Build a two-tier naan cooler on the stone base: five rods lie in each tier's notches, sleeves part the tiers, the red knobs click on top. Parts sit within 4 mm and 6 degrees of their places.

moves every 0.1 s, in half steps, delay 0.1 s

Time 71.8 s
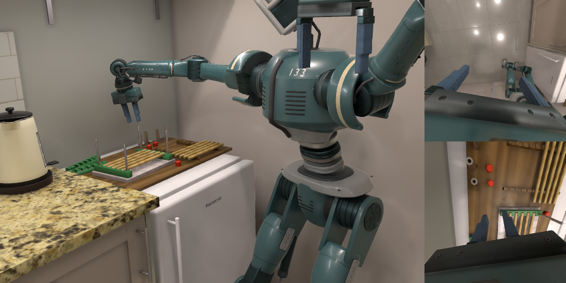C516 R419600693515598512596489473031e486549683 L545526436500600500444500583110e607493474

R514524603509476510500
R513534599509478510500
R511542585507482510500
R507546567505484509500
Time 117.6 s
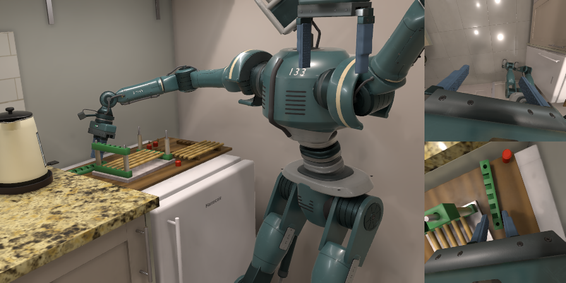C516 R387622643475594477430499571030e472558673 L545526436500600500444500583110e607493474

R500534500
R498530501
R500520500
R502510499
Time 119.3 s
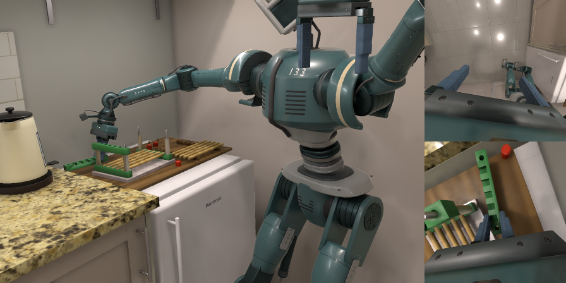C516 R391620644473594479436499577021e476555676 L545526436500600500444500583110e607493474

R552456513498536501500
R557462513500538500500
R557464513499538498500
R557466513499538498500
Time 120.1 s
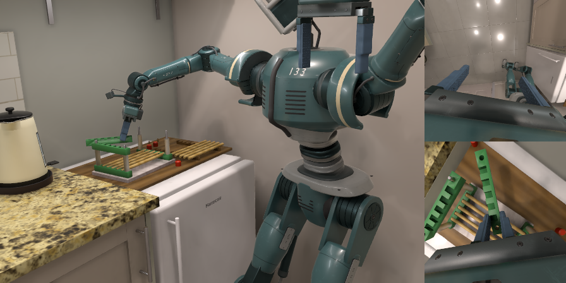C516 R414605649466594496486499599021e497540688 L545526436500600500444500583110e607493474

R557472513499538498500
R554472512497538499500
R557474513499538498500
R557476513500538500500
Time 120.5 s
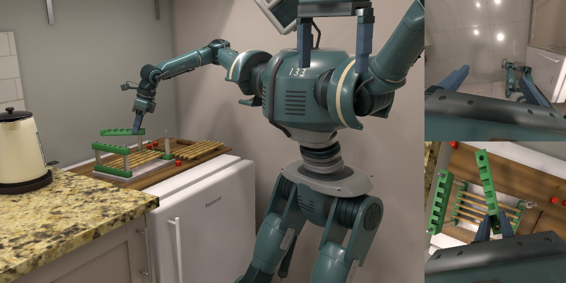C516 R428598652467594506517500599021e506534690 L545526436500600500444500583110e607493474

R557476513500538500500
R559478513500538500500
R559482513500538500500e539484502
R557486513500536500500e539488502
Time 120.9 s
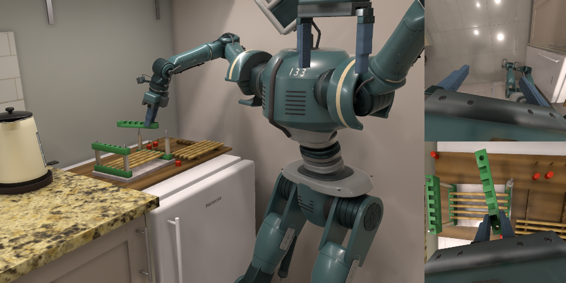C516 R440594655469594515544500590021e515529691 L545526436500600500444500583110e607493474

R552492513499534498500e534488502
R536504507499524498500e519492500
R518514503500512500500
R507514502
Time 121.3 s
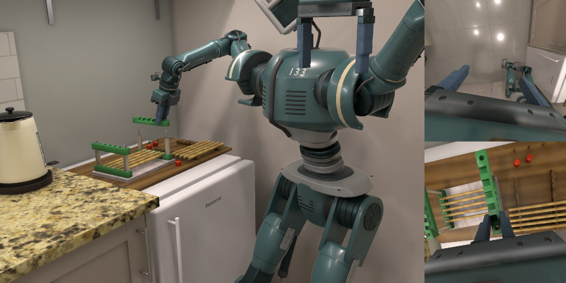C516 R447596656472594519556500583021e519527691 L545526436500600500444500583110e607493474

hold
hold
hold
R497506499
R498514501
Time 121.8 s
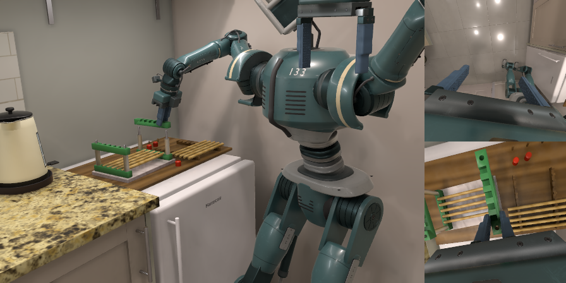C516 R447596656472594519556500583021e519527691 L545526436500600500444500583110e607493474

R500518500
R502518499
R500522500
R500528500
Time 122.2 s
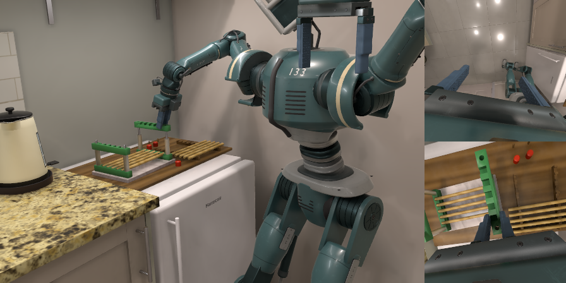C516 R447600656472594519556500583021e518528691 L545526436500600500444500583110e607493474

R500528500
R502526499
R500516500
R500508500500500500510
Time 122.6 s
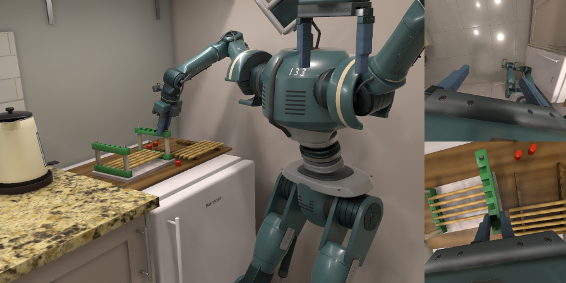C516 R447606656472594519556500583021e516528691 L545526436500600500444500583110e607493474

hold
R500502500
hold
hold
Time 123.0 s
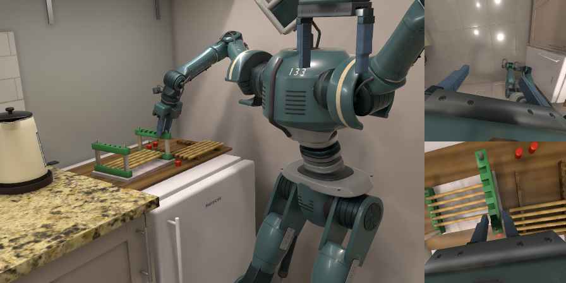C516 R447606656472594519556500583031e516528691 L545526436500600500444500583110e607493474

hold
R500482500
R500462500
R501452504496492501500
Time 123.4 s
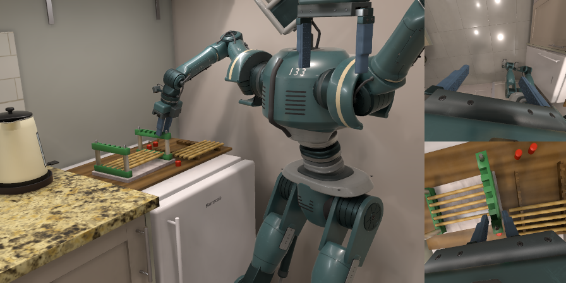C516 R447601656472594519556500583031e517528691 L545526436500600500444500583110e607493474

R502454508494482500484
R504470511490474501500e551502502
R505488515485468500500e554510504
R507502517483466499500e549514503
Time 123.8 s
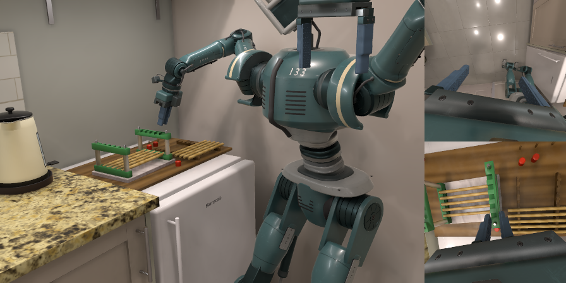C516 R448596658469595507541506591015e528527692 L545526436500600500444500583110e607493474

R507508517485464499500e541516504
R507510515487464498500e528520503
R509510514486464496500e520524504
R509512516486464496500
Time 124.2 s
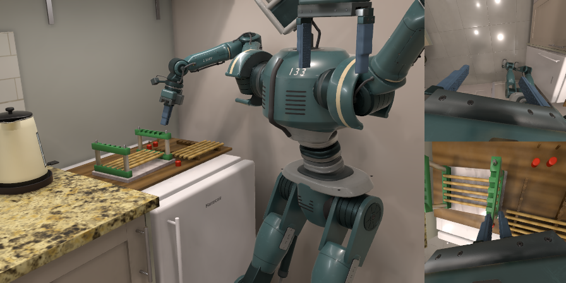C516 R450598662471595489517516597015e534532692 L545526436500600500444500583110e607493474

R510514518486466496500
R512516517486466494500
R511516515487464492500
R512516517487464492500
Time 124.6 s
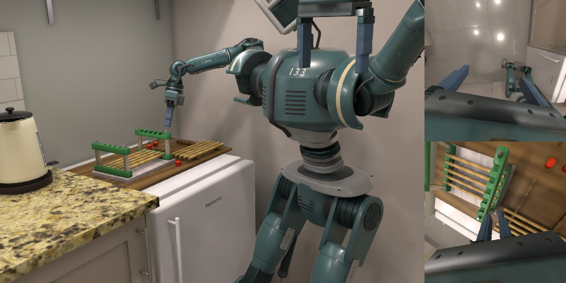C516 R452601665480594473493527596015e535537693 L545526436500600500444500583110e607493474

R512518517489464491500
R514518517489464491500
R514518518491464490500e472522505
R513520521490464489500e468520504
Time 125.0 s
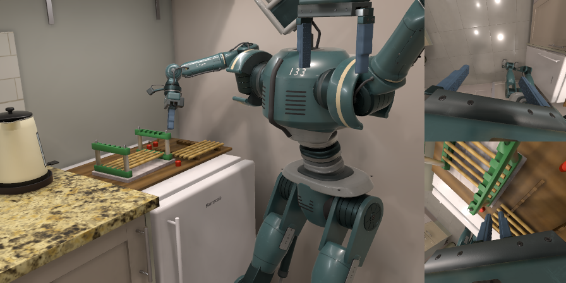C516 R455605670498592460468537587015e531541694 L545526436500600500444500583110e607493474

R512520519490464489500e465518503
R515522520492466488500
R515522520492466488500
R516524522493464485500
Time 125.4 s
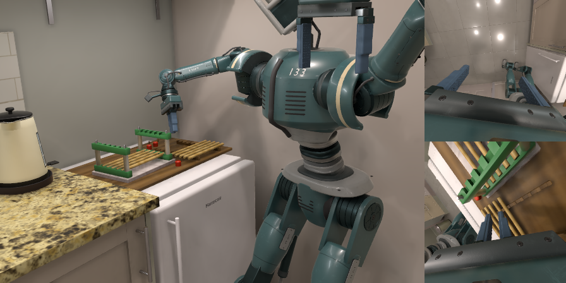C516 R458610674517588456451546574015e523544695 L545526436500600500444500583110e607493474

R514526523495464485500
R514528523496466487500
R514532523496466487500
R514536525498466486500
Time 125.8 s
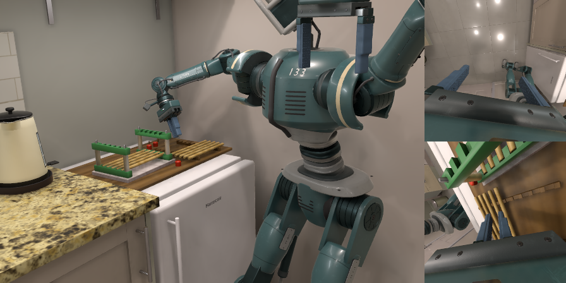C516 R461615678534584459441554560015e512545694 L545526436500600500444500583110e607493474

R514540523498468486500
R509538516499478492500
R504530507501490496500
R501516502
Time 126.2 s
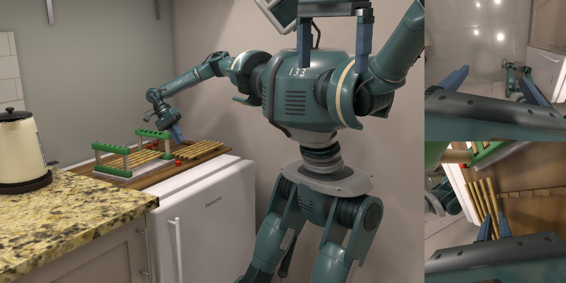C516 R463623682547581465436559549015e504547692 L545526436500600500444500583110e607493474

R500506500
hold
hold
R508506504
R518512509
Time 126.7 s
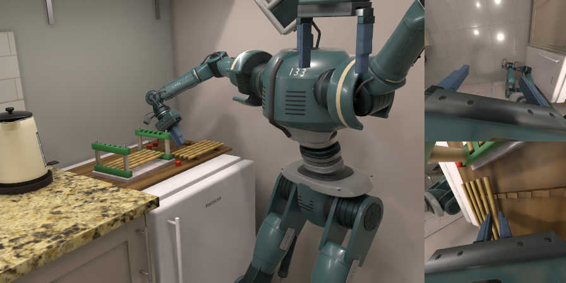C516 R463624682547581465436559549015e504547692 L545526436500600500444500583110e607493474

R528518514e519506507
R532522515e521504506
R527518512
R520512510
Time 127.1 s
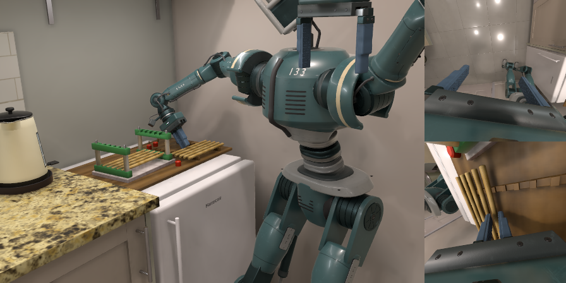C516 R469628685547581465436559549015e508547693 L545526436500600500444500583110e607493474

R510508505
R505504503
hold
R500500500500498500494
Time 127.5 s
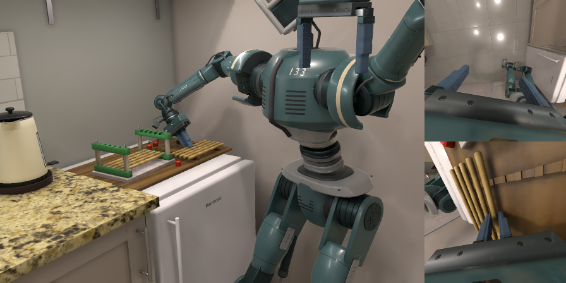C516 R471629686547581465436559549015e509547693 L545526436500600500444500583110e607493474

hold
R500500500500500500500
R500500500500500500497
R500500500500500500497
R500500500500500500497
hold
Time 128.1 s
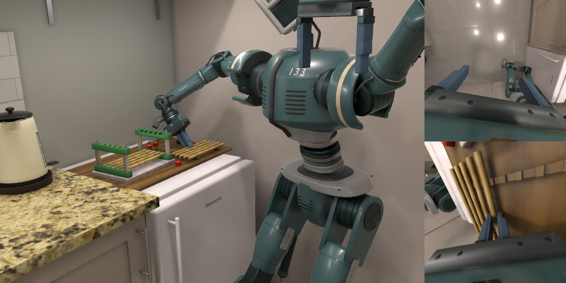C516 R471629686547581465435559549011e509547693 L545526436500600500444500583110e607493474

hold
R500482500
R500458500501500504500
R500428500507500510500
R500408500512500517500e563470507
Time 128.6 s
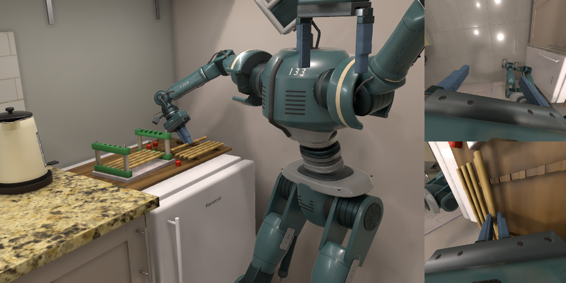C516 R471618686543585468432553551011e514544694 L545526436500600500444500583110e607493474

R496400495515500520500e566470504
R489406487515500520500e555478501
R471418463514500517500
R455434439507498510500
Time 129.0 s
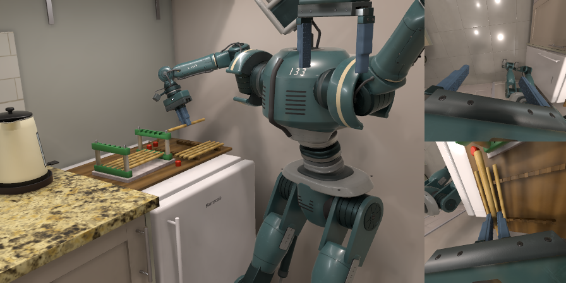C516 R467599680530593477426538556011e524539694 L545526436500600500444500583110e607493474

R443450420503498503500
R438462413499498498500
R435472410496498495500e417518489
R435478410494498494500e408528483
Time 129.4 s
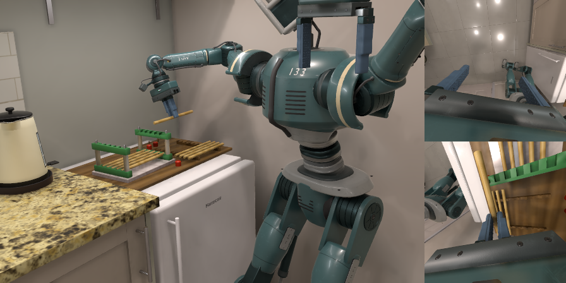C516 R455592664532592478426539554011e511540693 L545526436500600500444500583110e607493474

R433486408494498494500
R435492408496498493500
R435500408496498493500
R435508410494498496500
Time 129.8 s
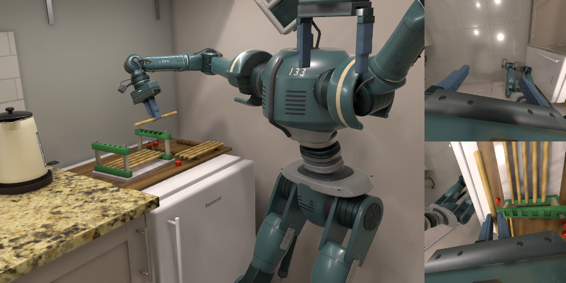C516 R439590643537589475427545551011e490546686 L545526436500600500444500583110e607493474

R440524418497498497500
R450538430
R469542457
R488536481498500501500
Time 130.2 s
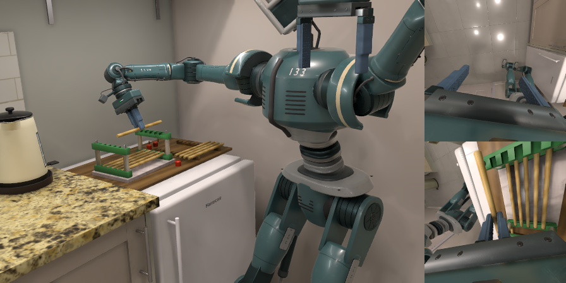C516 R431597630539589475427547550011e477552677 L545526436500600500444500583110e607493474

R497520497
hold
hold
R505504509
R510508518
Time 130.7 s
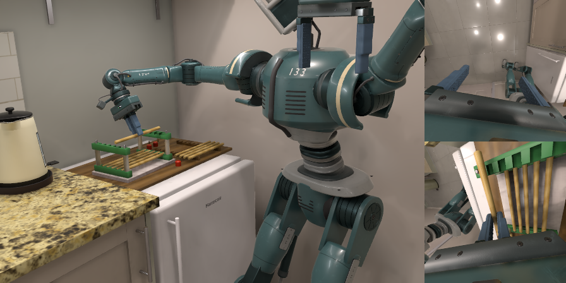C516 R430600631539588474427547550011e477552677 L545526436500600500444500583110e607493474

R512514519
R509518514
R504522507
R501520502
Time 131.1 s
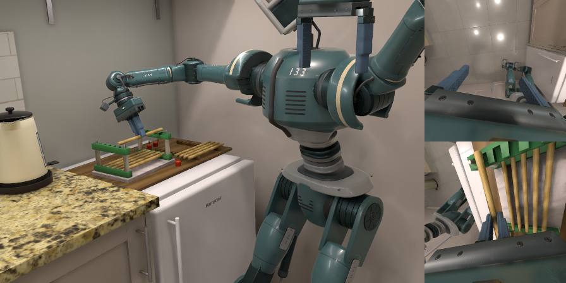C516 R432604634539588474427547550011e479551679 L545526436500600500444500583110e607493474

R500514500
R499508498500500500504
hold
R500502500
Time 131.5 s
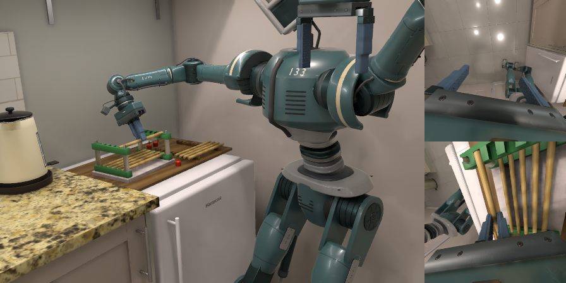C516 R432606633539588474427547550011e479551679 L545526436500600500444500583110e607493474

hold
hold
hold
hold
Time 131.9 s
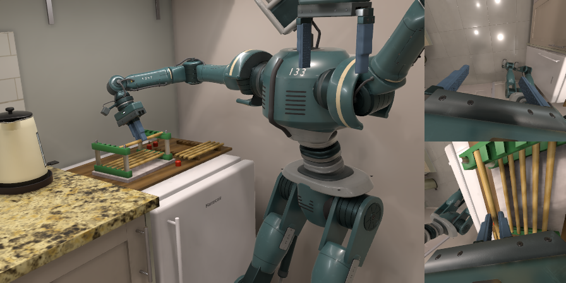C516 R432606634539588474427547550015e479551679 L545526436500600500444500583110e607493474

hold
R497484503
R494466506
R500452513
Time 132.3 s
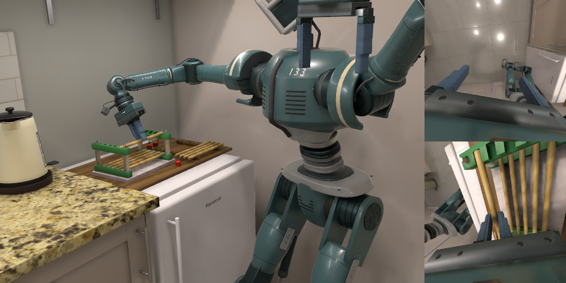C516 R432602634539588474427547550015e479551679 L545526436500600500444500583110e607493474

R513450521503500501500
R535462543
R555478566503502501500
R566496582501504504500e587468548
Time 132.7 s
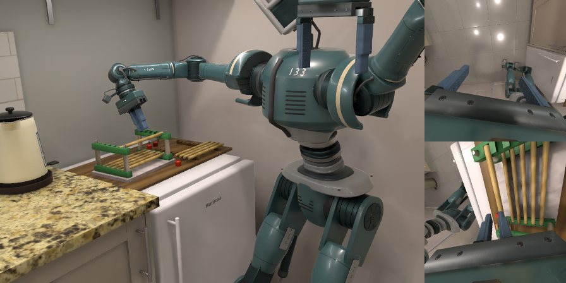C516 R438595643537589475427545551015e487547684 L545526436500600500444500583110e607493474

R567508585502502506500
R567518584501502504500
R564526582503502501500
R563536578499502498500
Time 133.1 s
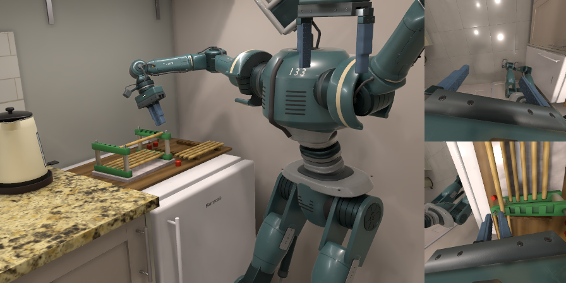C516 R451597658534591475427542553015e506540692 L545526436500600500444500583110e607493474

R560546575496502495500e556490511
R554560569493502490500
R546572557488502483500
R534578540488502481500
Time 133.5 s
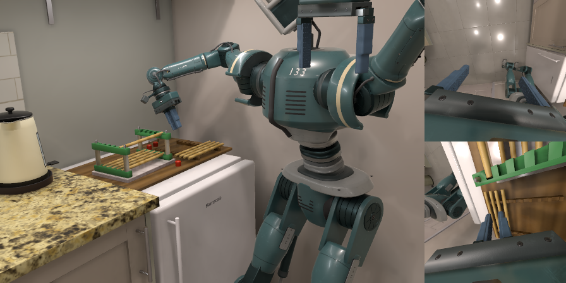C516 R463608674538588471430548552015e513539693 L545526436500600500444500583110e607493474

R519576525491500484500
R509560514495500491500
R504540505497500497500
R503520501
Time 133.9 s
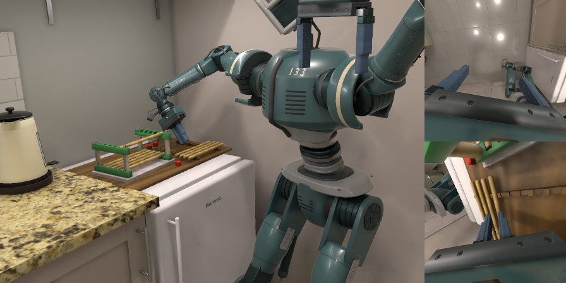C516 R467622679547581465435558549015e507542692 L545526436500600500444500583110e607493474

hold
hold
hold
R508504504
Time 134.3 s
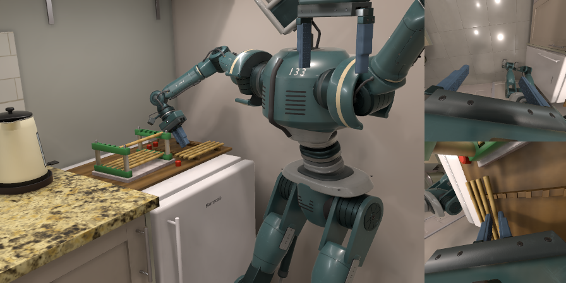C516 R467624679547581465435558549015e506542692 L545526436500600500444500583110e607493474

R517512507
R527518512e518502505
R530522515
R528518514
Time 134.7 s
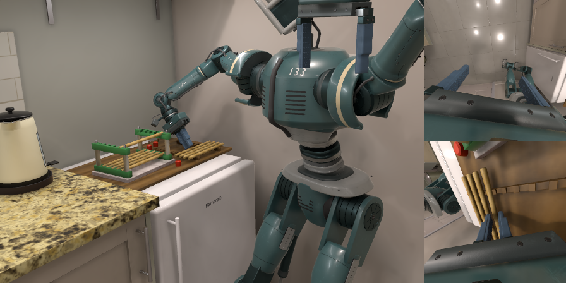C516 R472627681546581465435558549015e509542693 L545526436500600500444500583110e607493474

R520514508
R510508505
hold
R501500502502500499500
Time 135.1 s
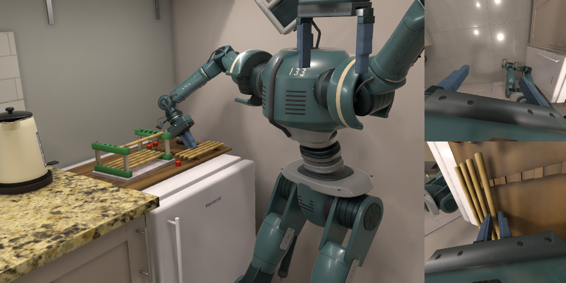C516 R475629682547581465435558549015e510542693 L545526436500600500444500583110e607493474

R500500500502500499494
hold
hold
hold
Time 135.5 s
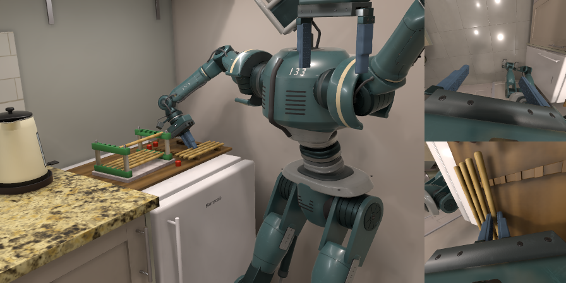C516 R475629682547581465435558549011e510542693 L545526436500600500444500583110e607493474

hold
R500500500500500500497
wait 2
R500482500
R500462500501500502500
R500432500505500509500
R499410498511500515500
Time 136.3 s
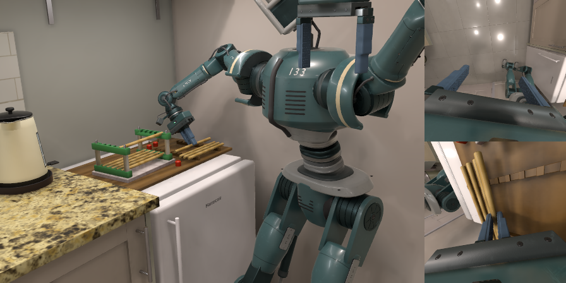C516 R475619682543584467433554551011e515539693 L545526436500600500444500583110e607493474

R494398496515500520500e569462499
R487398485516500522500e558470496
R467410469514498518500e526480496
R451426451510498511500
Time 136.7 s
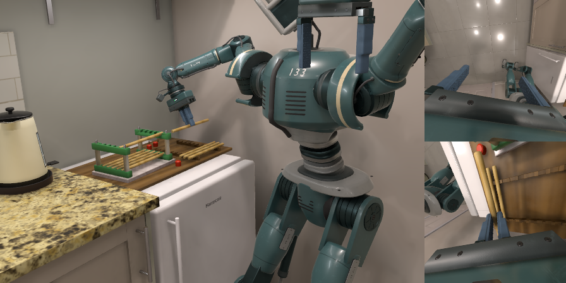C516 R472600679532592477426539555011e526532693 L545526436500600500444500583110e607493474

R435448435
R426464427499498498500
R421478425496498495500
R421488425494498496500
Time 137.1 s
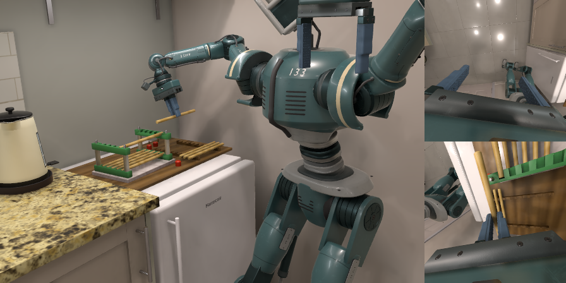C516 R456592665531592478425538555011e512533692 L545526436500600500444500583110e607493474

R422498422494498494500
R422504422493498492500
R422512422496498493500
R424518426496498495500
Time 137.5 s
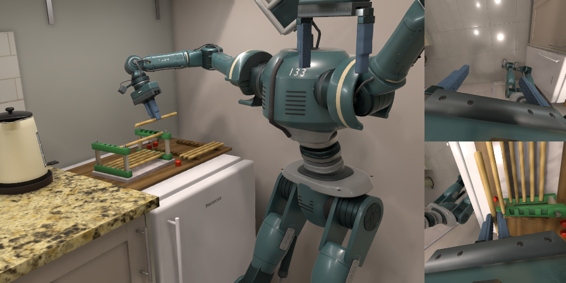C516 R440592648537590475427544552011e491543686 L545526436500600500444500583110e607493474

R429524430497498497500
R438530438497498499500
R459532458
R481530481
